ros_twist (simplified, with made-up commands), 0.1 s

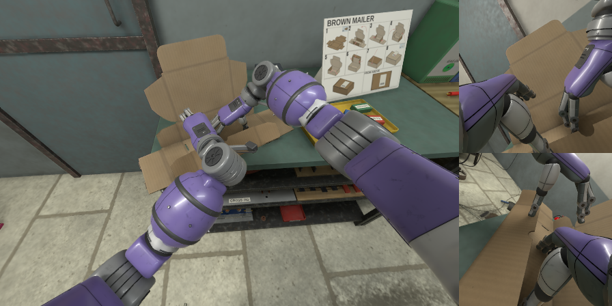R 607 -45 14, 14 6 -99, -27 96 2, 96, tips 14 -13 122, 20 106 124, 3 107 125, -13 107 122. L 554 49 80, 58 18 -80, -70 -40 -59, 96, tips 14 10 123, 21 -102 126, 4 -106 126, -12 -107 122. Base. Head -5 51. Camera 157 -7 459, 63 -5 -77, -8 -100 0

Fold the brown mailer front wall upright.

right_twist: {linear: {x: 0.000, y: 0.000, z: 0.000}, angular: {x: 0.00, y: 0.00, z: 0.00}}
right_gripper: {position: 0.090}
right_thumb: {thumb_x: 0.014, thumb_y: -0.003, thumb_z: -0.001}
right_index: {index_x: 0.000, index_y: 0.000, index_z: 0.000}
right_middle: {middle_x: 0.000, middle_y: 0.000, middle_z: 0.000}
right_ring: {ring_x: 0.000, ring_y: 0.000, ring_z: 0.000}
left_twist: {linear: {x: 0.000, y: 0.000, z: 0.000}, angular: {x: 0.00, y: 0.00, z: 0.00}}
left_gripper: {position: 0.083}
left_thumb: {thumb_x: 0.000, thumb_y: 0.000, thumb_z: 0.000}
left_index: {index_x: 0.000, index_y: 0.000, index_z: 0.000}
left_middle: {middle_x: 0.000, middle_y: 0.000, middle_z: 0.000}
left_ring: {ring_x: 0.000, ring_y: 0.000, ring_z: 0.000}
cmd_vel: {linear: {x: 0.000, y: 0.000}, angular: {z: 0.00}}
head: {pan: 0.00, tilt: 0.00}
